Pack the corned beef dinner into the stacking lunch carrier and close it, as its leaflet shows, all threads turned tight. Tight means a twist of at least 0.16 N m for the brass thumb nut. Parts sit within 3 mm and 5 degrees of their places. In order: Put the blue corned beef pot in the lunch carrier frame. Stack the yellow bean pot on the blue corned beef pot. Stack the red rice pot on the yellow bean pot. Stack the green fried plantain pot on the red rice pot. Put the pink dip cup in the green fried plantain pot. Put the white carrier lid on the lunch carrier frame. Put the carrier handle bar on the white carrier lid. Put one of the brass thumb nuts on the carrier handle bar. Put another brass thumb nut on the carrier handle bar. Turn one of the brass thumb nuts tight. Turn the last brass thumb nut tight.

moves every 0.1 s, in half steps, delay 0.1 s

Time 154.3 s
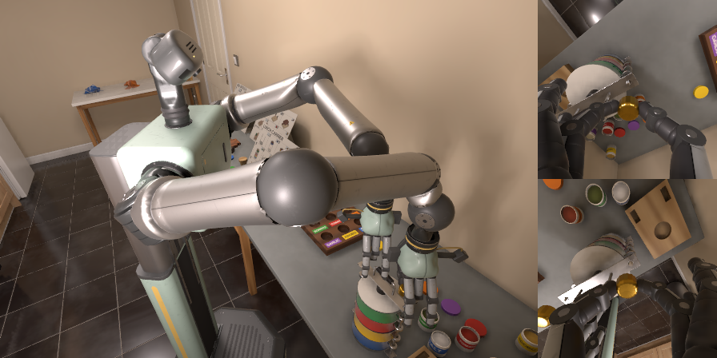C533 R572653351500600500496500400020t500480644i523578645m500517646r477578645e507557322 L560654384500600500517500598019t500521644i523423645m500484646r477423645e530560450

R507536492 L482534501
R502524498 L488524501
R498514502 L496512504
R496508504 L498508506
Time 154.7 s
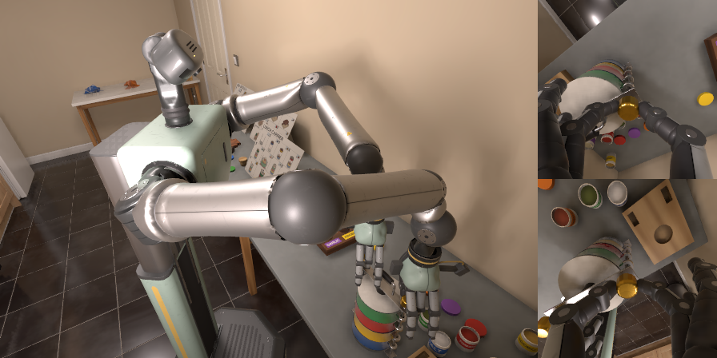C533 R573660350499600500496500400020t500480644i523578645m500517646r477578645e509561322 L557661384500600500518500598019t500521644i523423645m500484646r477423645e532563450

R496506504 L498506504
R498502502
hold
hold
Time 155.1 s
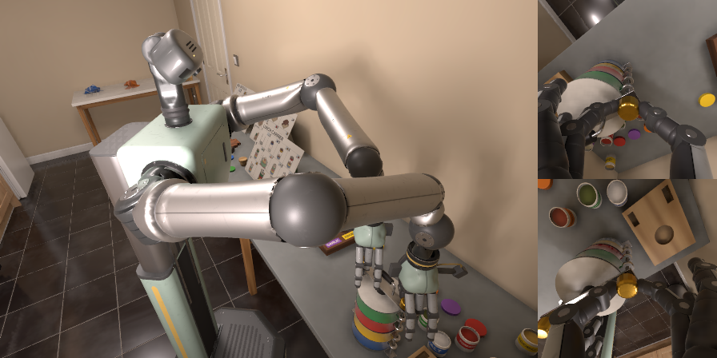C533 R573662350500600500496500400020t500480644i523578645m500517646r477578645e509562322 L557662384500600500518500598019t500521644i523423645m500484646r477423645e532564450

hold
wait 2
L496496504
hold
Lm500544469
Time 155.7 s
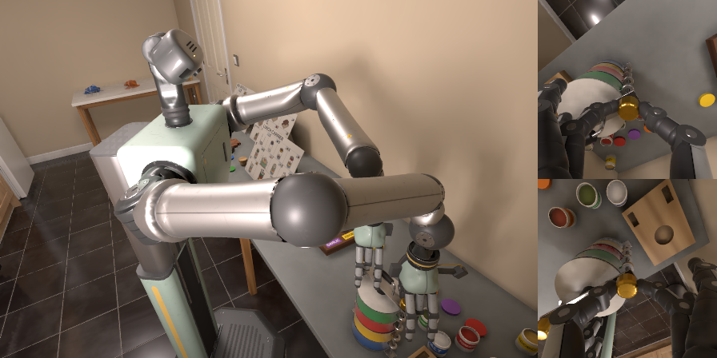C533 R573662350500600500496500400020t500480644i523578645m500517646r477578645e509562322 L557662384500600500518500598019t500521644i523423645m500484646r477423645e532564450

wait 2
R496498504 L496502502
R496500504
L498502504
R496500502
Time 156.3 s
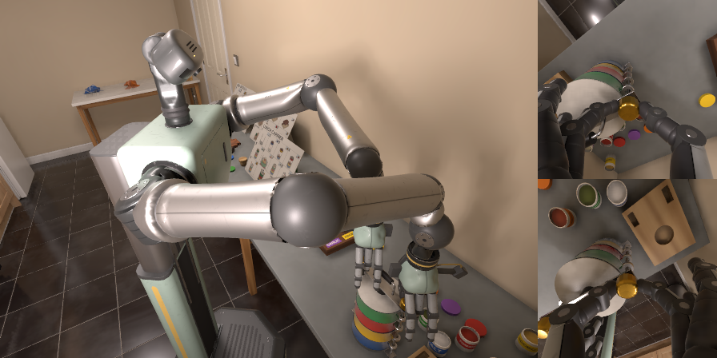C533 R573662350500600500496500400020t500480644i523578645m500517646r477578645e509562322 L557663384500600500518500598019t500521644i523423645m500484646r477423645e532564450

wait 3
L496500502
hold
hold
Rt500527488m500458473r500499501 L500500502t500472487m500541473
R496500502500504500500t500522491i500499500m500465480 L502500502500502500500t500478491i500501501m500535480r500501500
R496500504500508500500t500517494m500471485 L502500502500508500500t500484494m500527486
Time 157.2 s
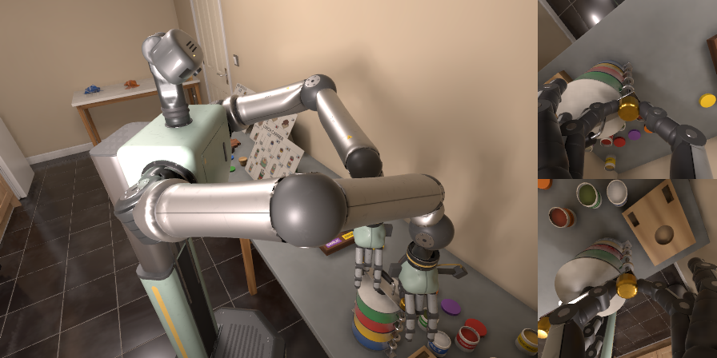C533 R573662350500600500496500400020t500480644i523578645m500517646r477578645e509562322 L557663384499600500518500598019t500521644i523423645m500484646r477423645e532565450

R496500504500518500500t500514495m500475488 L502500502500520500500t500487496m500523490
R496500504500554500500t500512496m500478490 L502500504500554498500t500489497m500520492
R496500504500588500500t500511497i500501500m500480492 L500500504500588498500t500490497m500518492r500499500e487476489
R496502504500602500500t500510497m500482492 L500500504500602498500t500491497i500499500m500516493
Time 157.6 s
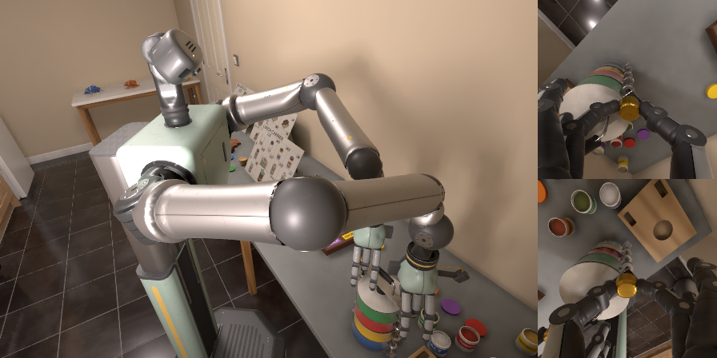C533 R573662350500600500467500406021t500479644i523577645m500517646r477577645e509565320 L557663384500600500546500589021t500522645i523423646m500484646r477424645e530561449

R496502504500608502500t500510497m500484493r500501500 L500500504500608498500t500492498m500514495
R498502506500608502500t500509497m500485494e508520503 L502500506500606500500m500513495
R498502504500608502500t500509498m500486495e506508506 L502500506498608500500e490486493
R498500504498606500500m500485494 L502502504498608500500t500492498e498500498
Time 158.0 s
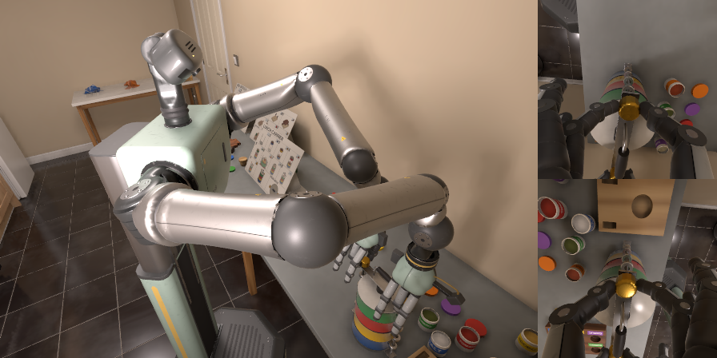C533 R573662350500600500409500458021t500478645i523578645m500517646r477578645e509568319 L557663385499600500595500530021t500523645i523422646m500484646r477423645e527556447

R500500504498608500500t500510497m500484494e506504506 L502500504500608500500e502506498
R500502504500608500500e505502508 L502500504500608498500t500493498m500513495e502504498
R500502502500600500500t500509497m500485494e505500508 L502502504500602498500e500504498
R500500502500562500500 L502500504500562500500
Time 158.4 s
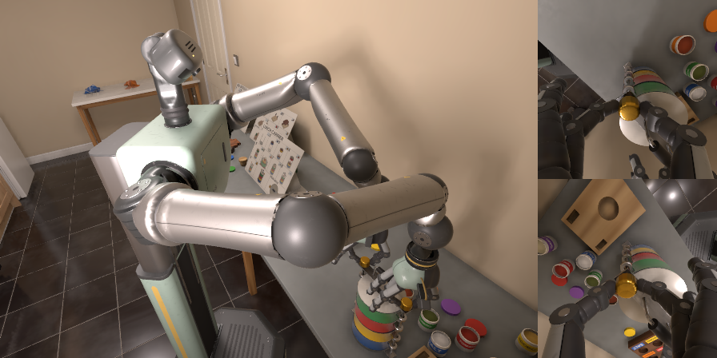C533 R573662350500600500404500527021t500479645i523578645m500517646r477578645e509568319 L558663386500600500592500460022t500523645i523422646m500484646r477423645e528556448

R500500502500524500500t500508498m500486495 L500500502500522500500
hold
hold
R500502502500492500500t500507498m500489496 L500502502500492500500t500494498m500510496
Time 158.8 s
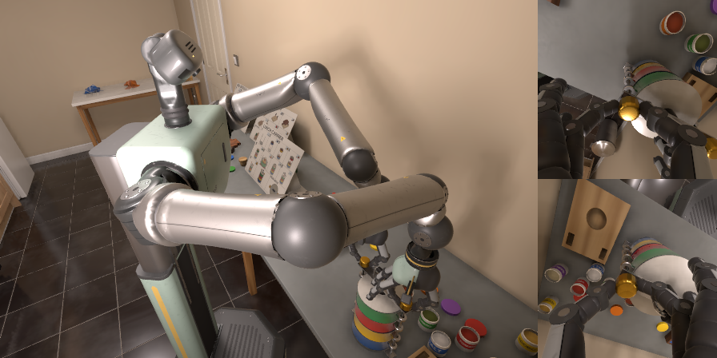C533 R573662350500600500415500552022t500479645i523578645m500518646r477578645e509568319 L558663386500600500577500436022t500523645i523422646m500484646r477423645e527556447

R500502502500478500500t500502499m500496499 L498500502500478500500t500498500m500504499
R498500502500446500500t500499500m500501500 L498500502500444500500t500501500m500500501
R498500502500412500500 L498500500500412500500m500499500
R500498502500398500500t500499500m500501500e503478518 L498498500498398500500t500501500
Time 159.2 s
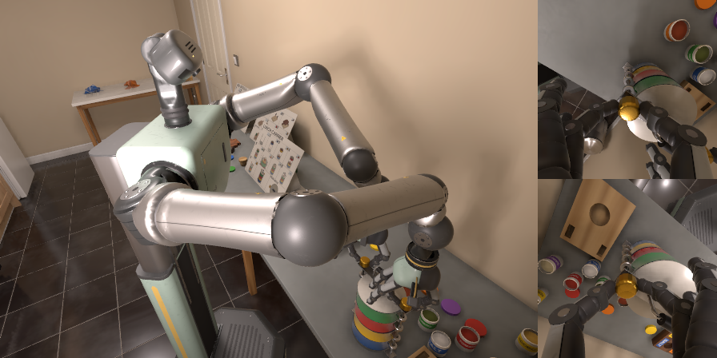C533 R573662350500600500403500524024t500477645i523578645m500519646r477578645e509566320 L558663385500600500593500463024t500524645i523422646m500482647r477423645e529559449

R498496502500398498500t500499500 L496496500498396500500t500502500m500500499
R498494502500396498500m500501500e501488510 L498496500500396500500m500500499
R498496502500394500500 L498498500500396502500t500501500
R500496500500394500500e506504506 L498500500500394502500t500499500e508528499
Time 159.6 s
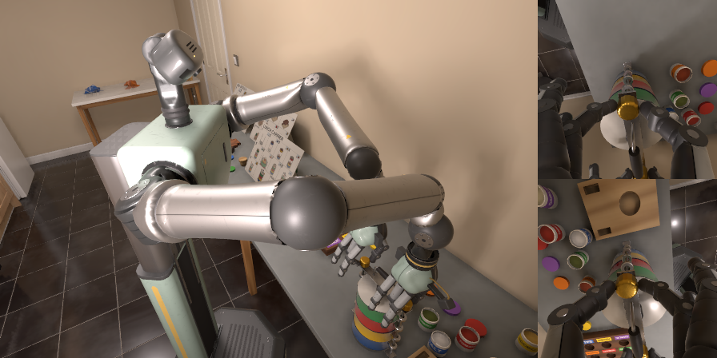C533 R573662350500600500410500457026t500476645i523578645m500520646r477578645e509563321 L558663385500600500595500530027t500525645i523422646m500480646r477423645e532564450

R500498502502396498500 L500500502500396500500e502512494
R498500502502398500500i500503499r500503498e504504502 L498498502500396500500e498506494
R496496502500402500500i500507497m500501500r500507496e506504506 L498496502500402500500m500501500e498502494
R496498504500438500500i500513493r500514492 L498498504500440500500i500498499r500498499
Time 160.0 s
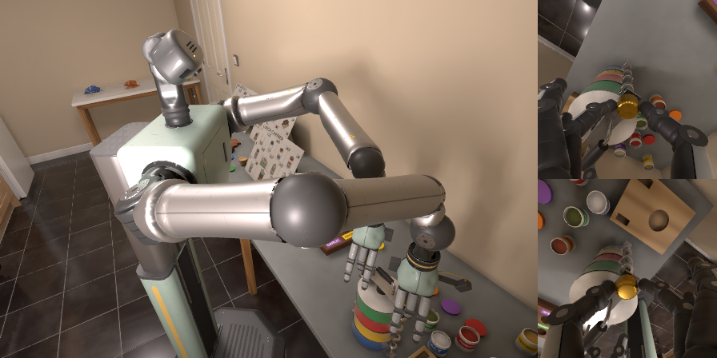C533 R573662350499600500476500403027t500476645i523579645m500521646r477579645e509562322 L558663384500600500536500593027t500524645i523422646m500480646r477423645e533567451

Ri500513492r500514492 L498498504500480500500i500492496m500498500r500492496
Ri500511492m500501500r500511493 Lr500492496
Ri500510493r500509493
Ri500509494r500507494 Li500491495r500491495
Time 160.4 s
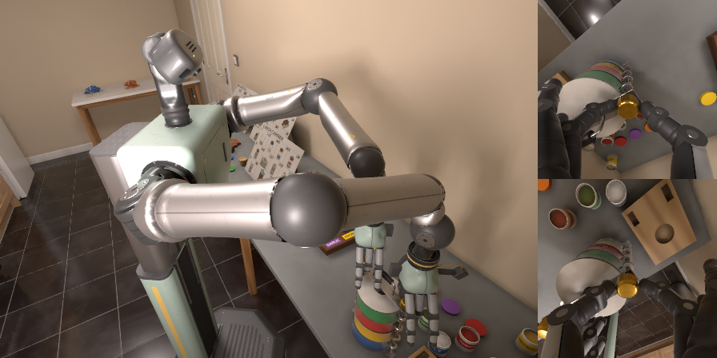C533 R573662350499600500494500400028t500476645i523592637m500522646r477593637e509562322 L558663385500600500519500598028t500524645i523417643m500479646r477417643e533567451

R498498502i500507495r500506495 Li500488492r500488492
Ri500503497r500504497 Li500490493m500499501r500487491
Rr500503498 Lt500501500r500490492
R496498502 Li500495496r500493495
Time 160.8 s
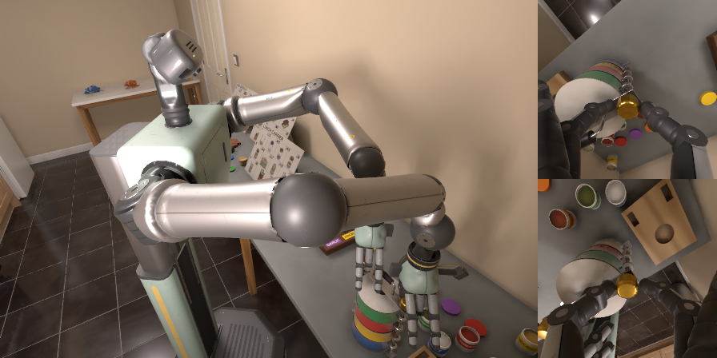C533 R573662350499600500493500400029t500476645i523601631m500522646r477601630e509562322 L558663385500600500520500598028t500524645i523406637m500478646r477405635e533567451

hold
Ri500501499 Lr500498498
Li500496497r500499499
Rt500503500m500497500 Lt500496500i500495495m500504500
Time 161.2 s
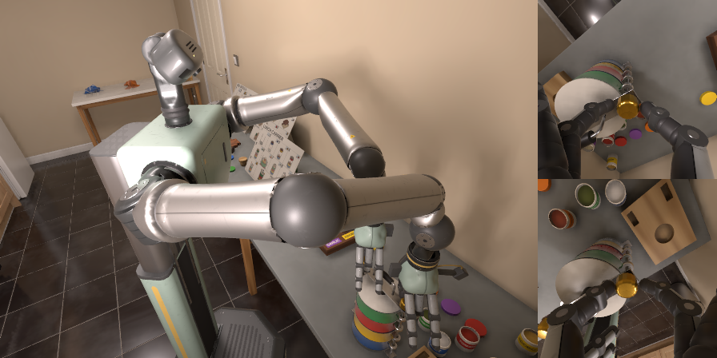C533 R573662350499600500493500400029t500476645i523602629m500522646r477602629e509562322 L558663385500600500520500598030t500525645i523402633m500477647r477399630e533567451

Rt500504499m500495499 L498498502500502500500t500496499i500496496m500506498
R498498504500506500500t500513496i500497503m500481494r500498502 L498498502500506500500t500487496i500501500m500520493r500504503
R498498502500512500500t500521491i500494505m500470485r500495505 L498498502500510500500t500499500i500498499m500501500r500499500
R498496502500534500500t500517493i500494505m500475488r500492506 L498498504500534500500t500493498i500501501m500510497r500502502
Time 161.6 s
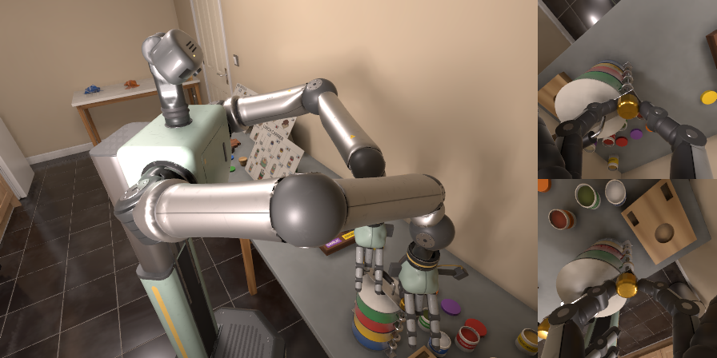C533 R573662350499600500492500400023t500479644i523602630m500519646r477602630e509562322 L558663384500600500522500598023t500522645i523399630m500482646r477399630e533567450

R498496502498570500500t500517494i500494505m500477490r500493506 L498498504498572500500t500487495i500504504m500519492r500505504
R496496502498596500500t500516494i500494505m500478491r500494505 L496498504498598500500t500484494i500506505m500523490e489474491
R496496502498604500500t500515495i500493505m500479492r500493505 L496498504500604498500t500485495i500506505m500521491r500506505
R496496502498604500500i500493505 L496498504500604498500t500487496i500506505m500520492r500507505
